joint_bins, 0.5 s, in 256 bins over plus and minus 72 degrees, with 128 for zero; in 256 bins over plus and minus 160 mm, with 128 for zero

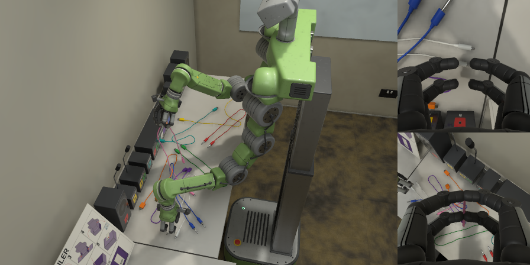R joints -36 -2 84 46 145 118 -130, 521 154 1195, 37 38 -85, 64 -77 -6, 0, tips 18 -4 131, 18 5 131, -18 7 131, -18 -7 131. L joints 41 1 28 80 126 140 -5, 397 471 924, 0 -1 -100, -1 100 -1, 14, tips 18 15 131, 18 -15 130, -18 -15 131, -18 15 131. Torso joints 823. Base. Camera 42 1211 2249, 20 -69 -70, -97 -24 -4

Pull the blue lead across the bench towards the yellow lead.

128 128 128 128 128 128 128 0 128 128 128 128 128 128 128 128 128 128 128 128 128 128 128 128 128 128 128 30 128 128 128 128 128 128 128 128 128 128 128 128 127 128 128 128
